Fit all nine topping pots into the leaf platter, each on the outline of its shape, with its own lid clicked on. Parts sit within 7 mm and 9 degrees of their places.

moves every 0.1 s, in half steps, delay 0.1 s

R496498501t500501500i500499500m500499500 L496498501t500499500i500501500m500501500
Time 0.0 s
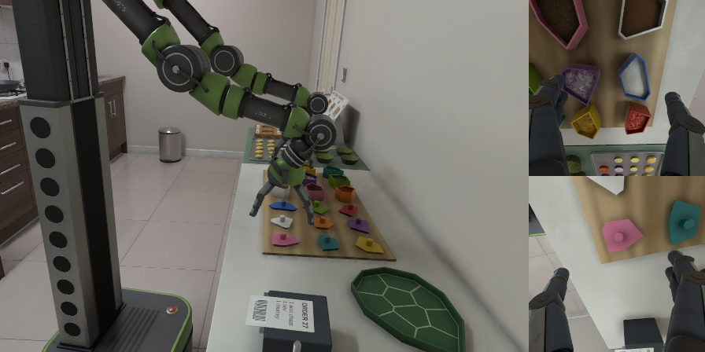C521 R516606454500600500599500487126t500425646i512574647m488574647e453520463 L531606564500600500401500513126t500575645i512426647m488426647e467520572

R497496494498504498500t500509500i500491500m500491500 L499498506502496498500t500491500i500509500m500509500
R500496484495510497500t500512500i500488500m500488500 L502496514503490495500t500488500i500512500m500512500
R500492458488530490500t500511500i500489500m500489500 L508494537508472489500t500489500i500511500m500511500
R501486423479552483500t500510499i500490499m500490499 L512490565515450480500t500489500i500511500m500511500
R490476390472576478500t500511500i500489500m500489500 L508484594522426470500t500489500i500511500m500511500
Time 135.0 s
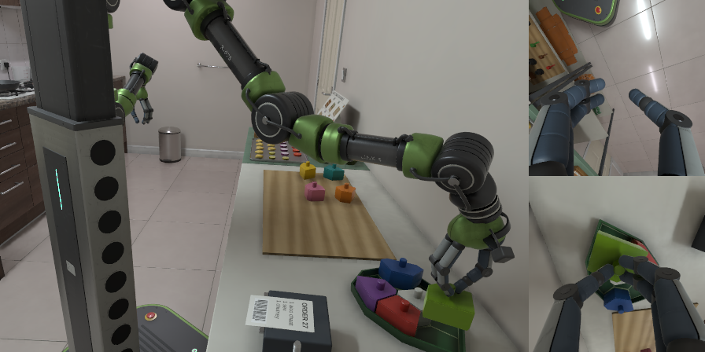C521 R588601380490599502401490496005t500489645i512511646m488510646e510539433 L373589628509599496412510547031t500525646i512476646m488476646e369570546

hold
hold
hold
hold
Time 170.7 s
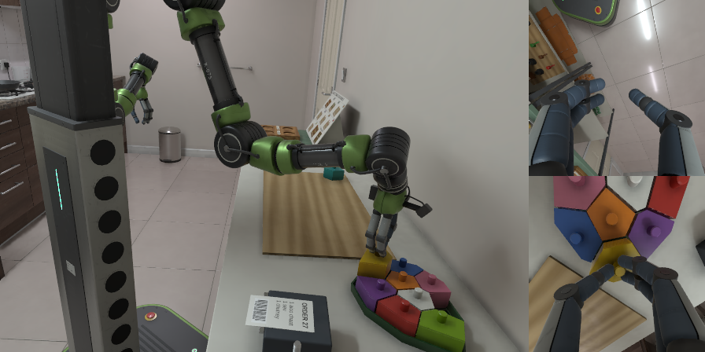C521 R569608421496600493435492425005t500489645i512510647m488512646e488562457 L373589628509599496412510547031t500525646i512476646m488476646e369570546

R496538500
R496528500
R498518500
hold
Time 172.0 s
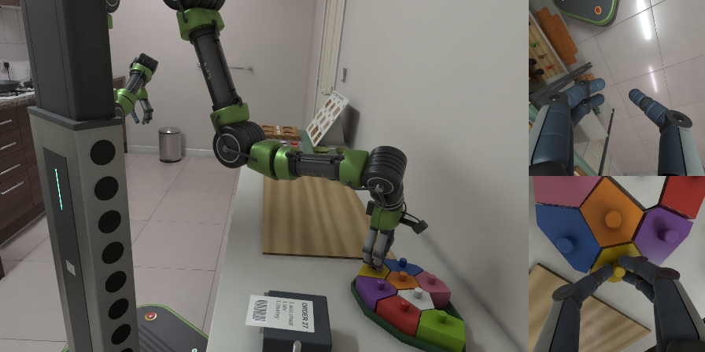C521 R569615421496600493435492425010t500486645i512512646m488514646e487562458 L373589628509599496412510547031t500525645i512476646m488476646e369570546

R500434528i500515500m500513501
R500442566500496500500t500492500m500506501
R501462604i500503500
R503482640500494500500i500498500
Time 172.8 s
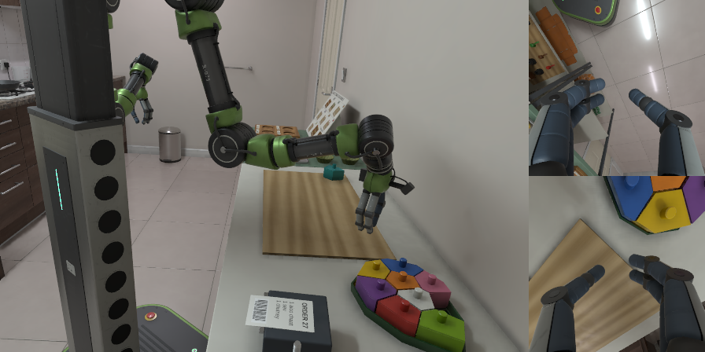C521 R571605454496600492438491422032t500475645i512524646m488524647e481566470 L373589628509599496412510547031t500525646i512476646m488476646e369570546

R505498672502494500500
R505500672502494500500
R505500672500494500500
R505500672500494500500
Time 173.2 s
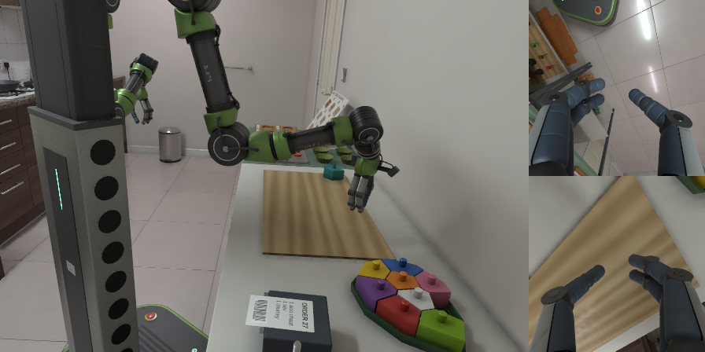C521 R572605482495600492441491420031t500475645i512524646m488524647e480566477 L373589628509599496412510547031t500525646i512476646m488476646e369570546

R507498672502494500500
R507498672502494500500
R507498672502494500500
R505498672502492500500
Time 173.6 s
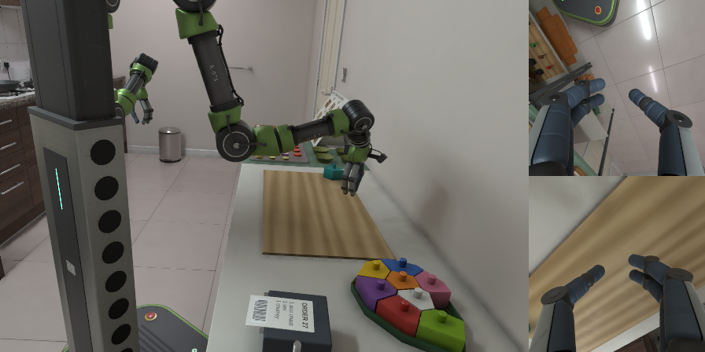C521 R574606511495599491444490418031t500475645i512523646m488524647e485565485 L373589628509599496412510547031t500525646i512476646m488476646e369570546

R505496670
R505496670502494500500
R505498672502494500500
R505498672500492500500
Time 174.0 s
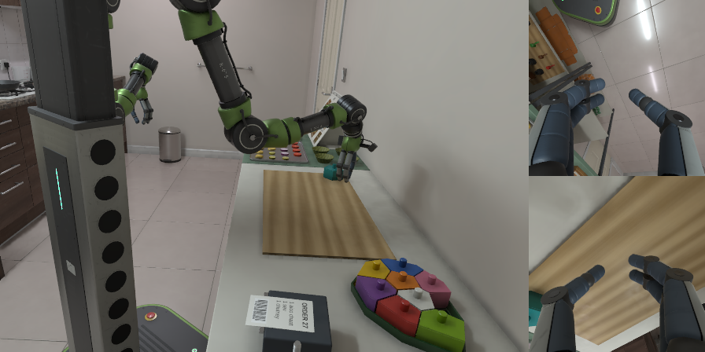C521 R575605540495599491447490416031t500475645i512523646m488524647e492561495 L373589628509599496412510547031t500525645i512476646m488476646e369570546

R505498672
R507496672502494500500
R507496668502494500500
R505496660502494500500
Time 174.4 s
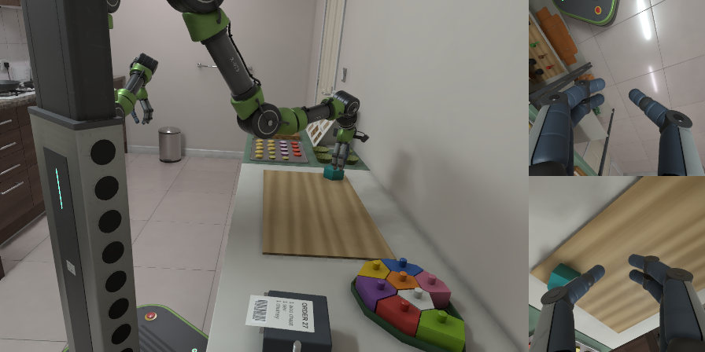C521 R576606569495599490450489414031t500475645i512523646m488524647e501551511 L373589628509599496412510547031t500525646i512476646m488476646e369570546

R503496644502494498500
R503496606502496498500
R502496568
R502498532
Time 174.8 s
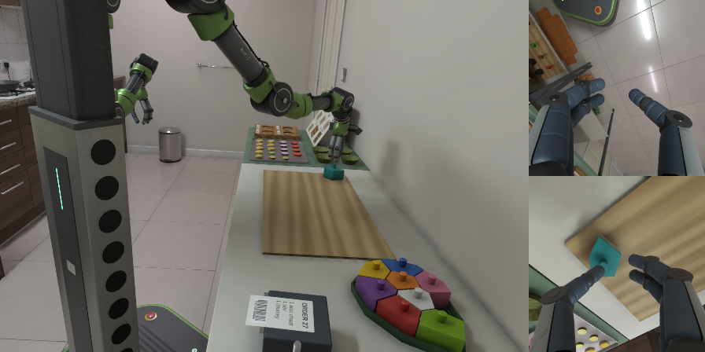C521 R577606591495599490453489413031t500475645i512523646m488524647e508539524 L373589628509599496412510547031t500525646i512476646m488476646e369570546

hold
hold
R498498498
hold
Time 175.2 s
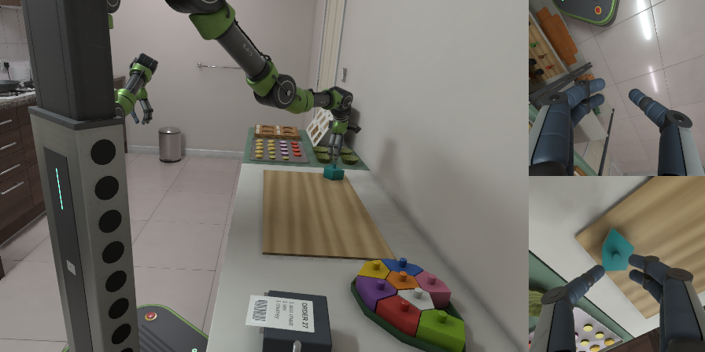C521 R578605594495599491453490413031t500475645i512523646m488524647e509537526 L373589628509599496412510547031t500525646i512476646m488476646e369570546

hold
R500518496t500504500i500495500m500495500
R500534494
R500544494t500504500m500495500
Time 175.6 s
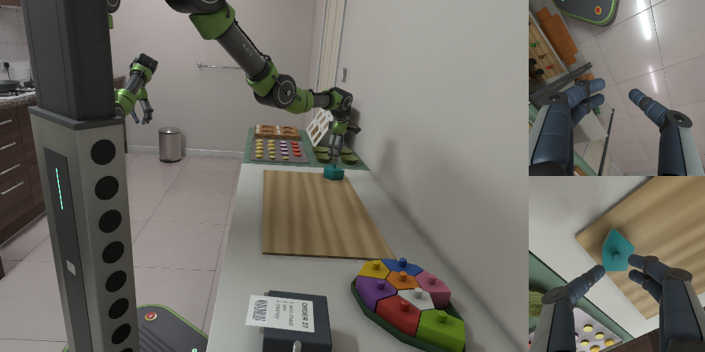C521 R578608594495599491453490413026t500478645i512521646m488521647e509537526 L373589628509599496412510547031t500525646i512476646m488476646e369570546

R500540496500500500500t500504500i500495500m500495500
R500528498t500504500i500495500m500495500
R500516498t500504500m500495500
R498508498t500504500i500495500m500495500
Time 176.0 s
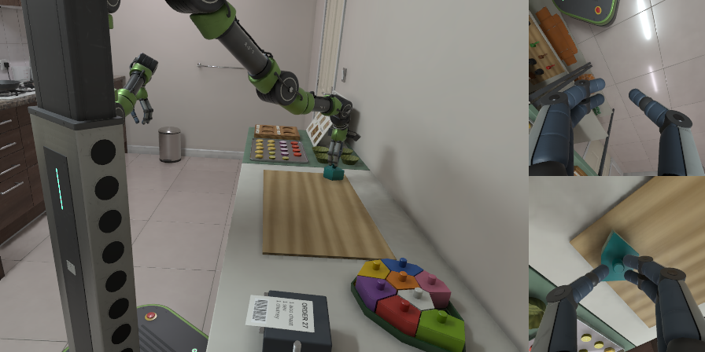C521 R578614594495599491453489413016t500482645i512515646m488515647e510534527 L373589628509599496412510547031t500525646i512476646m488476646e369570546

Rt500504500i500495500m500495500
Rt500504500i500495500m500495500
Rt500504500i500495500m500494500
Rt500499500i500499500m500494500
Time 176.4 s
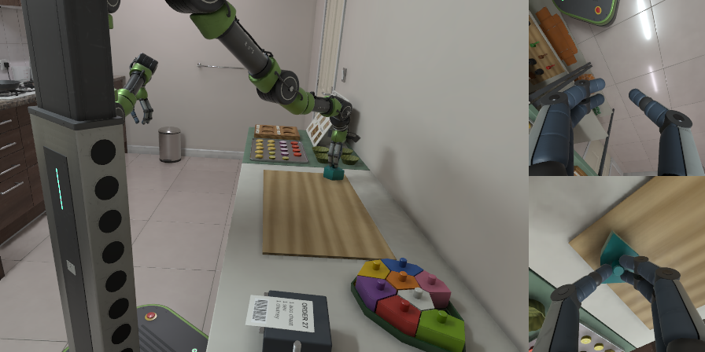C521 R578614594495599491453489413009t500486645i512512647m488511647e511534527 L373589628509599496412510547031t500525645i512476646m488476646e369570546

Rt500502499i500498499m500498499
Rt500506497i500495497m500496497
Rt500509496i500494497m500495496
Rt500507498i500496499m500496498
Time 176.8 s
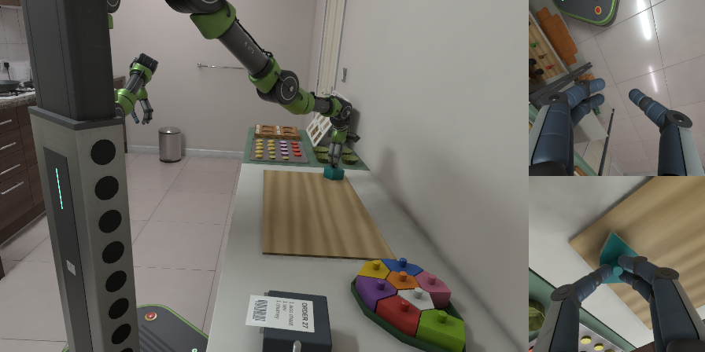C521 R578614594495599491453489413006t500486645i512510646m488509646e511534527 L373589628509599496412510547031t500525646i512476646m488476646e369570546

Ri500496499
Rt500506498
Ri500495498m500495498
R498496496
hold
R498496496t500506498i500494498
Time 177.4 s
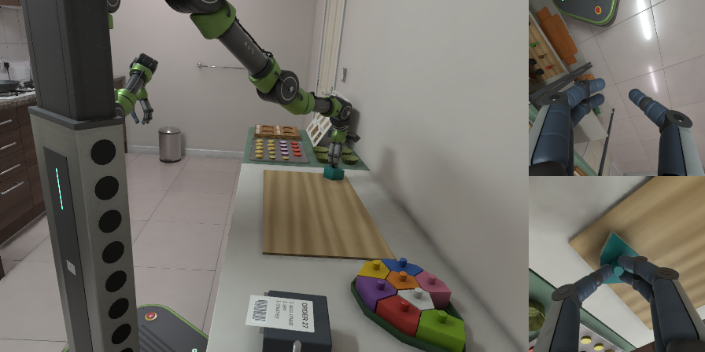C521 R578614594495599491453489413006t500487645i512510646m488510646e510534527 L373589628509599496412510547031t500525646i512476646m488476646e369570546

Rm500494498
hold
Rt500507497
hold
